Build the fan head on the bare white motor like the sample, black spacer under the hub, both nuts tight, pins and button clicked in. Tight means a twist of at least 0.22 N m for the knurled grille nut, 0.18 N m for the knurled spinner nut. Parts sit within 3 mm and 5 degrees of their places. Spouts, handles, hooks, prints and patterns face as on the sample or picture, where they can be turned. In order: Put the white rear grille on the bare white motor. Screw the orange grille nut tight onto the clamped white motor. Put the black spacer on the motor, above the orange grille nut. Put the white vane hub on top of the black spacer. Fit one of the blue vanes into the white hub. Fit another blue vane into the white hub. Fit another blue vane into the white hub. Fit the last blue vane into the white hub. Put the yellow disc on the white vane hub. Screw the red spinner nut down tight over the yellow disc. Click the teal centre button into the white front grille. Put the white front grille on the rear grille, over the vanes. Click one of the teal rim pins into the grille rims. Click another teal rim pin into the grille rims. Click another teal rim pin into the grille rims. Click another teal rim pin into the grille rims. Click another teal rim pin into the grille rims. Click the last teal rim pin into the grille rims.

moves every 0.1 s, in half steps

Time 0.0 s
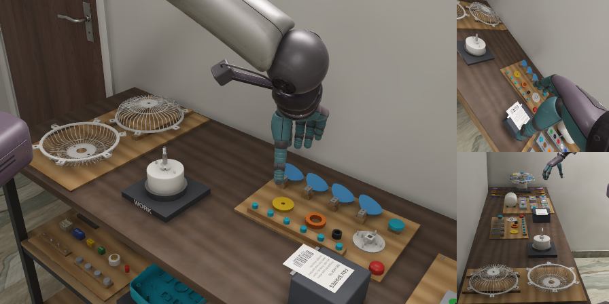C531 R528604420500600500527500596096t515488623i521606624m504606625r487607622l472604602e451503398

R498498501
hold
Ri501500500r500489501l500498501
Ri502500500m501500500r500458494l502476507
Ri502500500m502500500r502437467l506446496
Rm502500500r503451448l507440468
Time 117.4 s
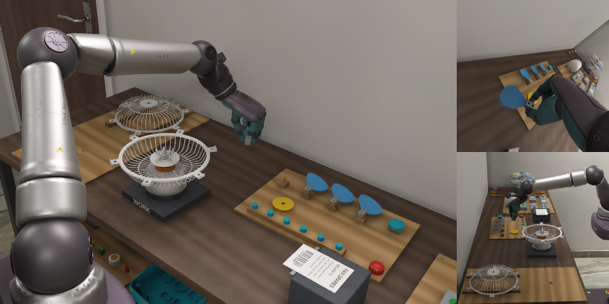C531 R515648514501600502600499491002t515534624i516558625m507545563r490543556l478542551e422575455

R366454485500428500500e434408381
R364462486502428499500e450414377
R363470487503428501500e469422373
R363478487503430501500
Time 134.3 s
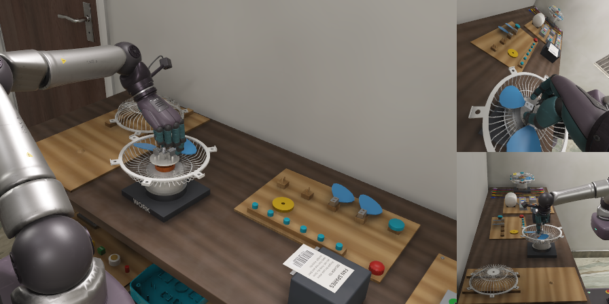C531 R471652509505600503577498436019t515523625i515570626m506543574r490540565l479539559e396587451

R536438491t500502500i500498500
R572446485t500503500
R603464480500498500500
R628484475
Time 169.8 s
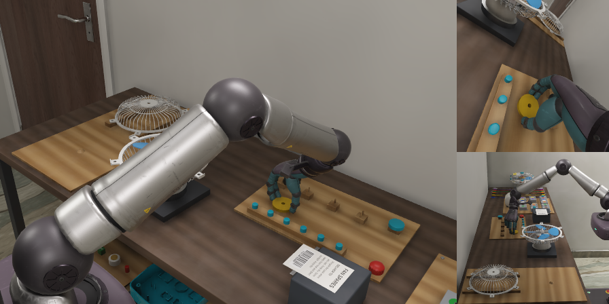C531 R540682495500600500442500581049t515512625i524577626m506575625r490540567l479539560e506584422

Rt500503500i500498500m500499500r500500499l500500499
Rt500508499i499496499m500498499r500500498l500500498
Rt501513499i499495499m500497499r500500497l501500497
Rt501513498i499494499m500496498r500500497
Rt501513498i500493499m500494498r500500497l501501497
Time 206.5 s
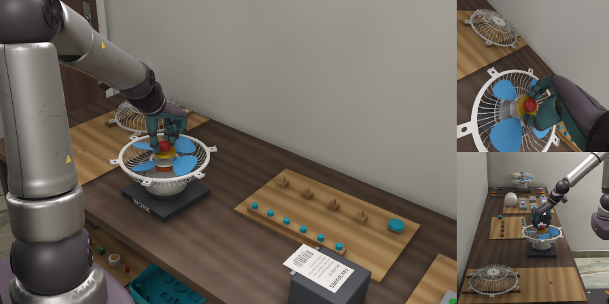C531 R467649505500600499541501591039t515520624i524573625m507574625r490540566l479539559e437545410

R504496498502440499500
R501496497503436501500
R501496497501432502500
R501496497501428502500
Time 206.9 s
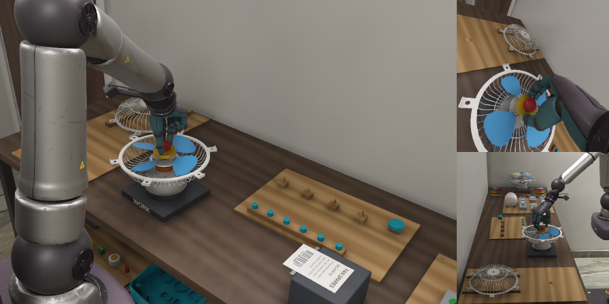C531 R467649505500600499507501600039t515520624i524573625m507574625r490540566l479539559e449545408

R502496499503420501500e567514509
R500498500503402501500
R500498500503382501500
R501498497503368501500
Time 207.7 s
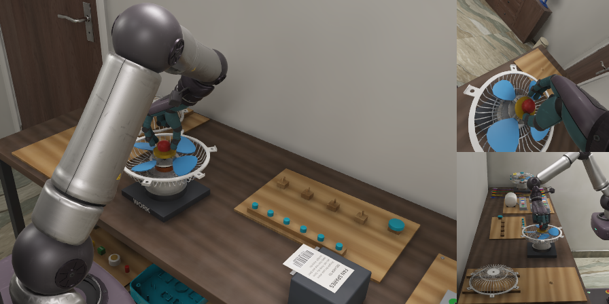C531 R467648505500600501405500532039t515520624i524573625m507574625r490540566l479539559e475558423

R503502496498362501500
R503502496497362499500
R503502496499366498500
R501502497499382498500
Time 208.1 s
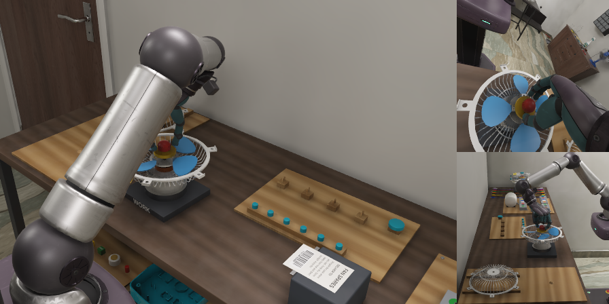C531 R467648505499600501407499464039t515520624i524573625m507574625r490540566l479539559e480570437

R501500497498408496500
R500500496498444496500
hold
R501498497499490498500
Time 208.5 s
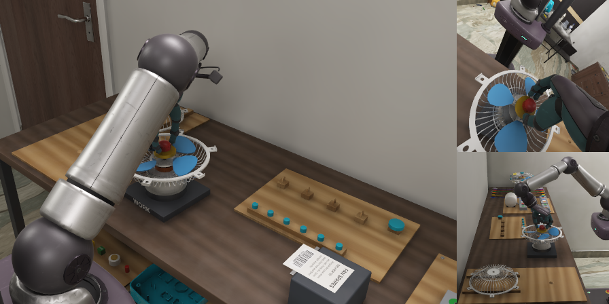C531 R467648505500600500435500424039t515520624i524573625m507574625r490540566l479539559e478575444

hold
hold
Rt500502500i500497500m499498500
Rt500505500i500495500m499495500
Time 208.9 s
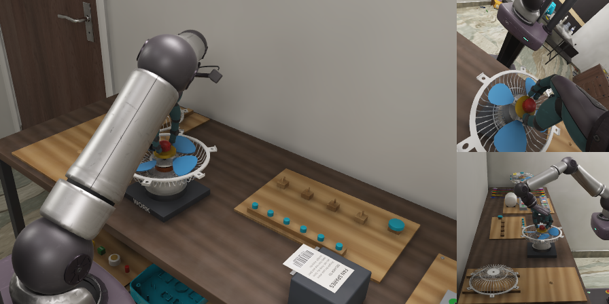C531 R467648505500600500437500422038t515520624i524573625m507573625r490540566l479539559e478575444

Ri500495500m500495500
Rt500504500i500495500m500495500
Rt500504500i500495500m500495500
Rt500504500i500494500m500495500
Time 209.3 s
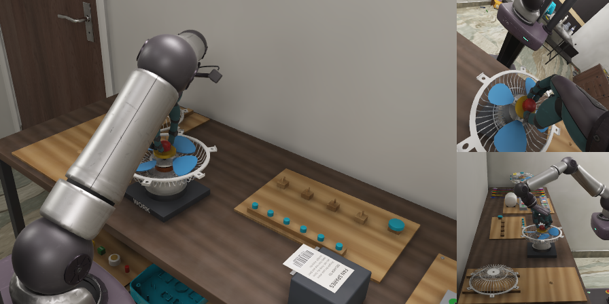C531 R467648505500600500437500422027t515525624i524567626m506567625r490540566l479539559e478575444

Rt499500500i500498500m500499500
R501500497t500509498i499495498m500496498r500501498l500500499
R501500497t501518495i498491497m500493497r500500497l500500497
Rt502523493i498488496m500490496
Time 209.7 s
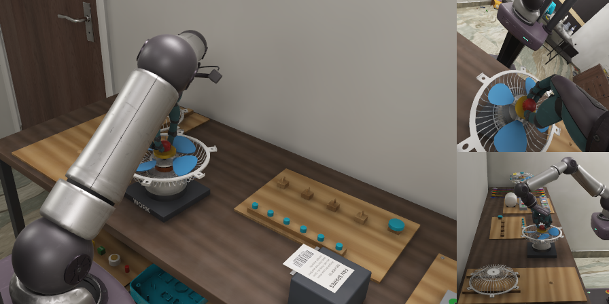C531 R467648505500600500437500422022t515528624i524565625m506565625r491540564l479539557e478575444

R501498497500502500500r500500497l501500497
R500498496500520500500i498487496m499489496r500500497
R500498496500546500500t503522493r500500497l501501498e505482479
R500496496502580499500r500500497l500500498
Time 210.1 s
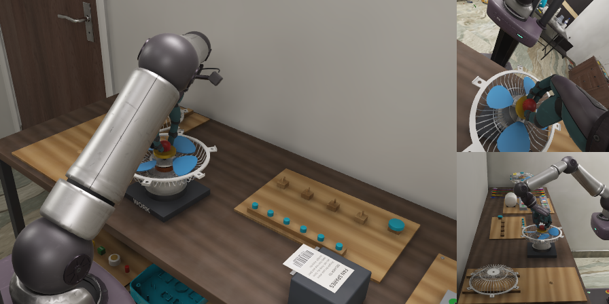C531 R467649505500600499426499432021t515528624i524564625m505564625r491540561l479540554e478574443

R501496497502608499500
R501496497502626499500i498489497r499501497l500500498
R501496497501634502500
R501496497501636502500
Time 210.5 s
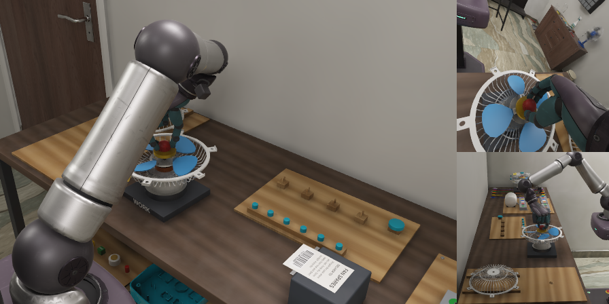C531 R467649505500600499400500496021t515528624i524564625m505564625r490541558l479540552e479565432

R501496497501638502500m500491497r500501499l500501499
R499496498502638499500
R501498497502640499500
R501498497502638499500r500501499l500501499
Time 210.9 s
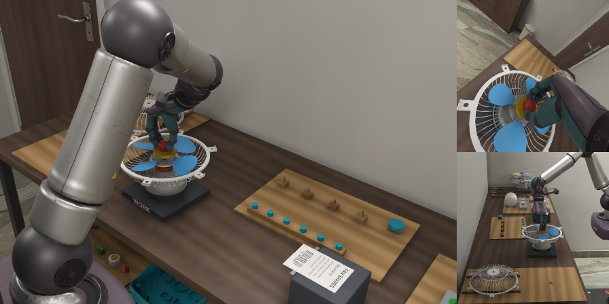C531 R467649505500600499421500561021t515527624i524564625m505564625r490541557l478541551e471554417

R501498497502638499500
R500498496502624499500
R500498496501604497500
R500498496499586498500
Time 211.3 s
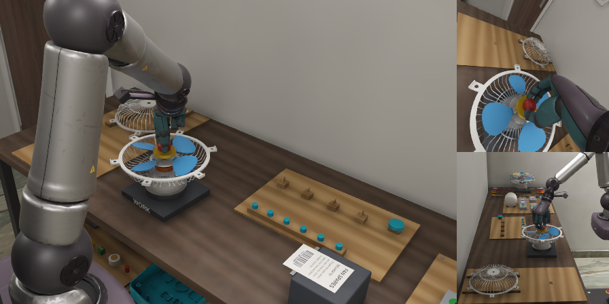C531 R467649505500600500488500599021t515528624i524564626m505564625r490542556l478541551e456547409

R500498496499576498500
R500498496500570500500
R498498496502564499500
R498498496499562498500
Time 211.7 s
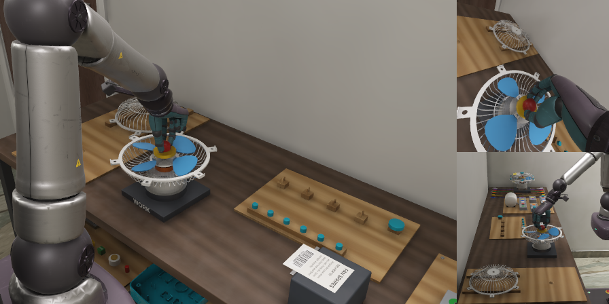C531 R467649505499600500528500596021t515528624i524564626m505564625r490542556l478541551e444545409

R498498496499560498500
R499498498499566498500
R501498497499576498500e421514527
R501498497499584498500
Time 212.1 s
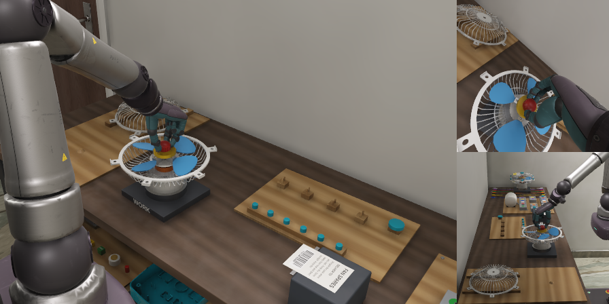C531 R467649505499600501563500578021t515528624i524564626m505564625r490542556l478541551e432546412

R501498497498598496500
R501496497498614496500
R501496497498628496500
R501496497499634498500t502522493i498488496r499501500
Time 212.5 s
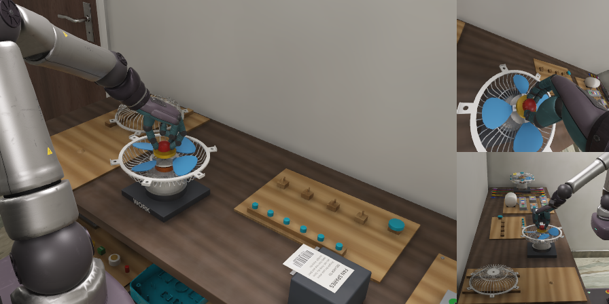C531 R467649505500600500597500524021t516528624i524564626m505564625r490542556l478541551e417552421

R499496498500636500500
R499498498500638500500
R499498498498638501500
R499498498498638501500
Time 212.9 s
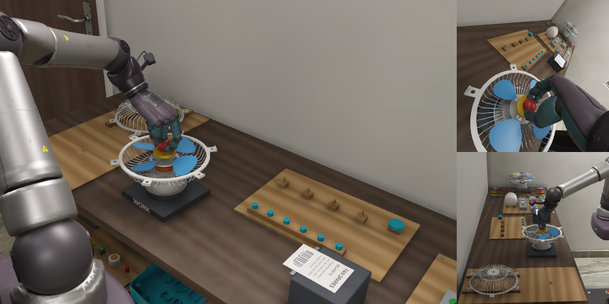C531 R467649505501600501585500447021t515528624i524564625m505564625r489543556l478541551e409565438

R499496498499628503500
R498496496499610503500
R498496496499580503500
R498496496499546503500
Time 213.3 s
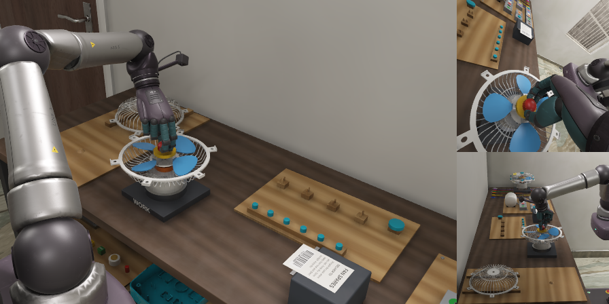C531 R467649505501600500541499409021t515528624i524564625m505564625r489543556l478541551e413576452

hold
hold
hold
R501496497
Rt501517495i498490497m501493497
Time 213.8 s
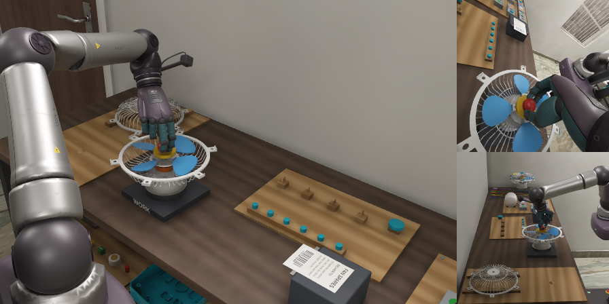C531 R467649505500600499536499407021t516528624i524564626m506564625r489543556l478541551e415577454

Rt500506499i499497499m500498499
Rt500499500i500501500m500501500
R501498497502500499500t500497500i500503500m499503500
Rt500495500i500505500m500505500
Rt500492500i499509500m500508500r500499502l500499504
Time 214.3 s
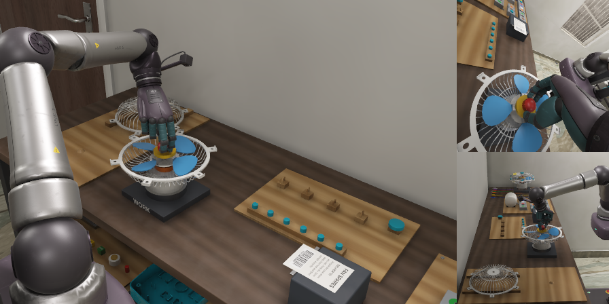C531 R467649505500600500536500407028t516525625i525568626m505568625r489543556l478541551e415577454

R501498497t500495500i499507500m501506500r500498506l500499503
Ri499503500r500499504l501498505
R501498497500496500500t499500500l501500503
R500496496500474500500i500499500r500500502l500500503
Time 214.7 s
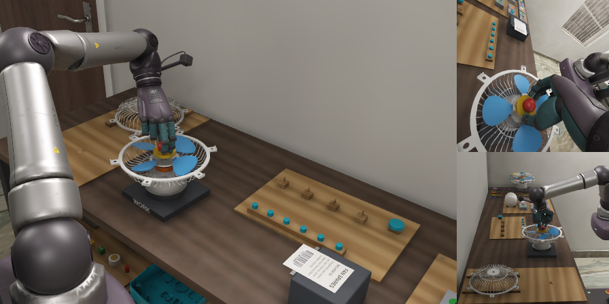C531 R467649505500600500537500407039t515520625i523574626m506574625r490541561l478540556e415577453

R500494496500446500500l500500503
R498494496500410500500r500500502l500500502
R499496498500386500500r500500502
R499498498500370500500r500500502l501500501
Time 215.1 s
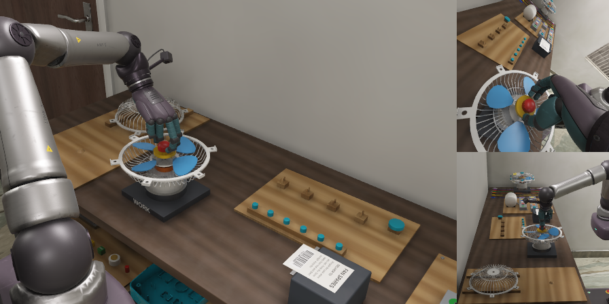C531 R467648505500600500577500437039t515520625i524573626m506574625r490541564l478540558e410570445

R501498497500364500500
R498498496500362500500r500500501
R498498496500362500500r500499501l500499501
R496500497502362499500
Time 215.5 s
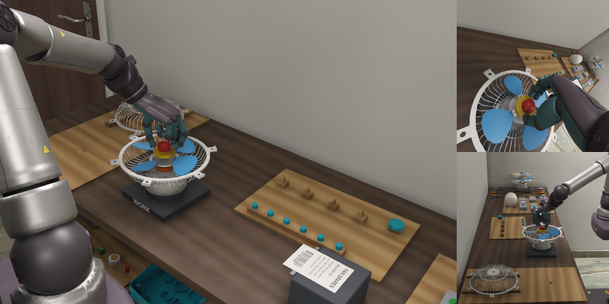C531 R467648505499600499600501500039t515520625i524573626m506574625r490541565l479539559e412557428

R498500496502364499500
R498500496502376499500
R498498496502390499500
R499498498503402501500
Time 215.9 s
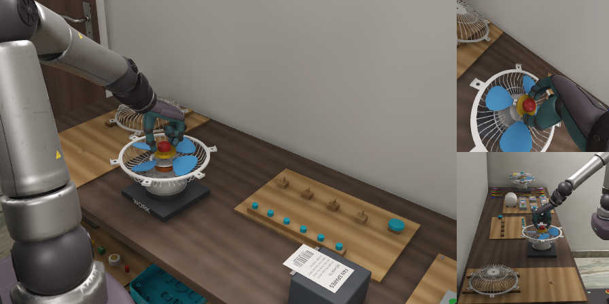C531 R467649505500600499570501572039t515520625i524573626m506574625r490540566l478539560e426548414

R501496497503416501500
R504494498503428501500
R504494498503436501500
R502496499502438499500
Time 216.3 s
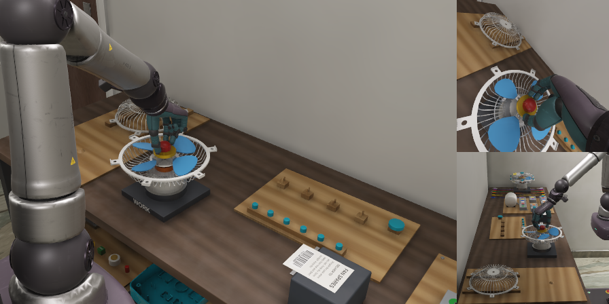C531 R467648505500600499534501594039t515520625i524573626m506574625r490540566l478539560e439545409

R502496499502436499500
R501498497502432499500
R501498497503430501500
R501496497503426501500e566510504
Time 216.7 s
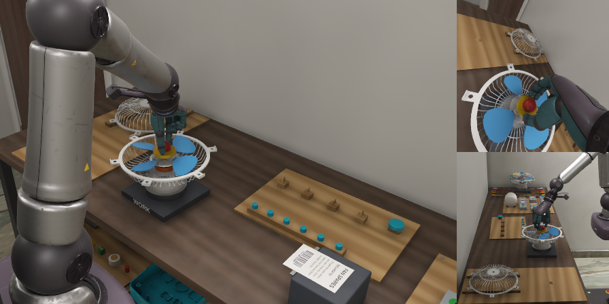C531 R467648505500600499496501600039t515520625i524573626m506574625r490540566l478539560e451546408

R502496499501412502500
R499496498501392502500
R502498499501374502500
R503498496503364501500
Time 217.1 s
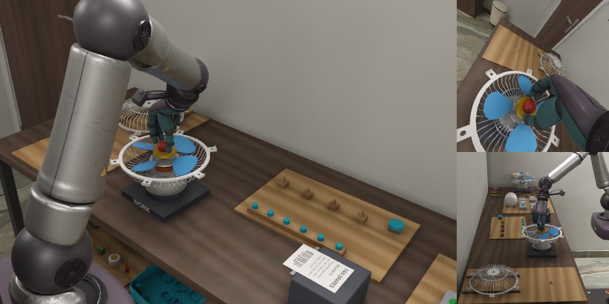C531 R466648505500600499439501579039t515520625i524573626m506574625r490540566l478539560e464549412

R503498496501362502500
R503500496501362502500
R503500496500362500500
R503502496500362500500
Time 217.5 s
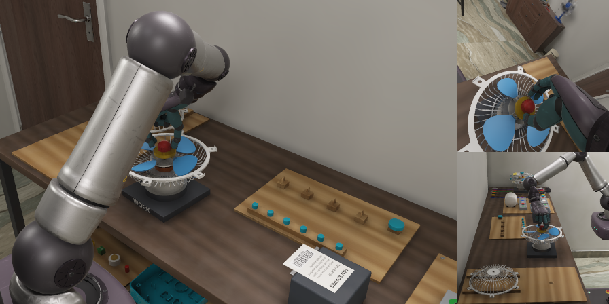C531 R467648505500600501402500522039t515520625i524573626m506574625r490540566l478539560e478560424

R503502496499362498500
R503502496497362499500
R501502497497374499500
R501504497496392497500
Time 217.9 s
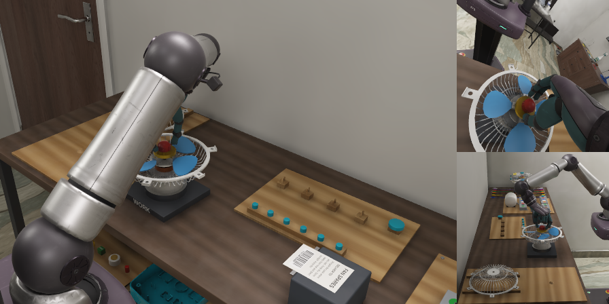C531 R467648505499600501415499447039t515520625i524573626m506574625r490540566l478539560e482572439

R501504497498426496500
hold
R501500497499484498500
hold
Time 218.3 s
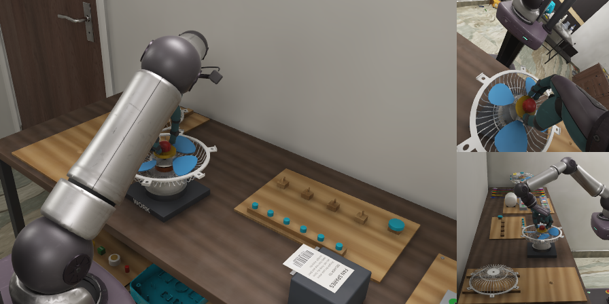C531 R467649505500600500437500422039t515520625i524573626m506574625r490540566l478539560e479576444

hold
hold
Rt500506500i500494500m500495500
hold
